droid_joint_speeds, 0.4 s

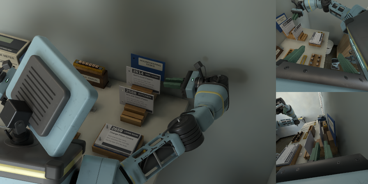R joints -38 135 42 41 21 91 -103, 651 -372 150, 16 96 -25, 99 -17 -1, 14. L joints 104 34 -27 129 -72 83 -7, 365 61 255, -1 -84 -55, -98 11 -14, 110. Torso joints 285. Base. Camera -530 -492 1295, 69 14 -71, 20 -98 0

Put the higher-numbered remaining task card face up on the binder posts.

[0.03, 0.00, 0.00, 0.14, -0.01, -0.12, -0.02, 0.87, 0.00, 0.00, 0.00, 0.00, 0.00, 0.00, 0.00, 0.00, 0.000, 0.000, 0.000, 0.000]
